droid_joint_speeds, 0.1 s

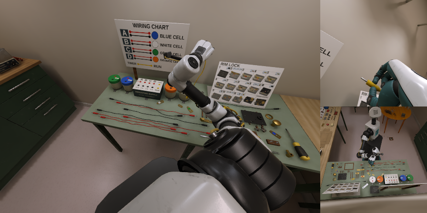R joints 12 49 128 -33 -102 63, 380 -525 410, 34 -70 -63, 13 -62 77, 1, tips 18 34 106, 19 56 108, 6 45 62, -10 43 56, -22 42 51. Torso joints 409. Base. Head -35 50. Camera 57 -50 657, 52 -37 -77, -58 -81 0

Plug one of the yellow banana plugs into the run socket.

[0.00, 0.00, 0.00, 0.00, 0.00, 0.00, 1.00, 0.000, 0.000, 0.000, 0.000, 0.000, 0.000, 0.000, 0.000, 0.000, 0.000, 0.000, 0.000, 0.000, 0.000, 0.000, 0.000, 0.000, 0.000, 0.00, 0.00, 0.00]
